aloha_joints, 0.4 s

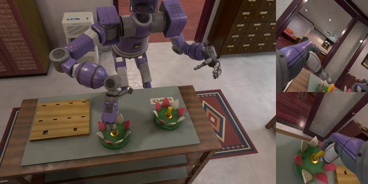R joints 109 63 -81 115 -135 82 -96, 550 -282 812, 0 3 -100, 88 -48 -1, 13, tips 15 32 124, 23 61 125, 7 60 125, -10 43 55. L joints 13 26 34 128 108 -43 11, 436 254 946, 40 -91 -12, -86 -33 -38, 96, tips 15 12 123, 21 -106 124, 4 -106 125, -13 -107 122. Torso joints 299. Base. Camera 1055 -346 1612, -63 23 -74, 30 95 3
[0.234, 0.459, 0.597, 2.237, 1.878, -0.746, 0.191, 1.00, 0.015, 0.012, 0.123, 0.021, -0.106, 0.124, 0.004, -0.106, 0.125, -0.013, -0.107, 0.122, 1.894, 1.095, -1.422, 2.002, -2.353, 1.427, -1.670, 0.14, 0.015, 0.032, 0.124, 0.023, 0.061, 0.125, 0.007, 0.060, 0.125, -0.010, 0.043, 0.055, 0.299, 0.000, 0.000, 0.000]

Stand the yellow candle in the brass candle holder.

[0.236, 0.459, 0.593, 2.234, 1.876, -0.745, 0.190, 1.00, 0.015, 0.012, 0.123, 0.021, -0.106, 0.124, 0.004, -0.106, 0.125, -0.013, -0.107, 0.122, 1.900, 1.092, -1.468, 1.990, -2.364, 1.396, -1.652, 0.00, 0.017, 0.048, 0.119, 0.022, 0.054, 0.123, 0.006, 0.054, 0.123, -0.010, 0.042, 0.056, 0.300, 0.000, 0.000, 0.000]
